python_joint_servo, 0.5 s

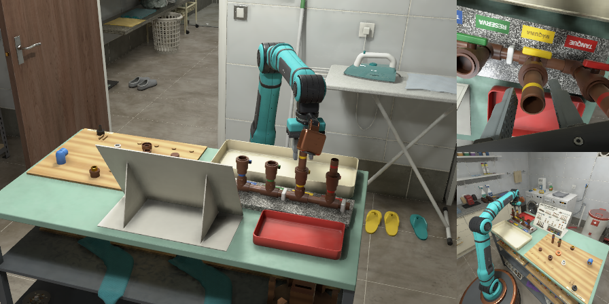R joints -54 12 75 0 93 1, 487 576 1056, 0 0 -100, -80 60 0, 40. Base. Camera 1665 1472 1811, -61 -65 -46, -73 68 2
arm.servo_j([-0.934, 0.210, 1.312, -0.002, 1.619, 0.011])
arm.gripper.move(0.040)
base.move(0.000, 0.000, 0.000)

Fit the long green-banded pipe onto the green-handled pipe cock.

arm.servo_j([-0.892, 0.216, 1.154, -0.002, 1.771, -0.031])
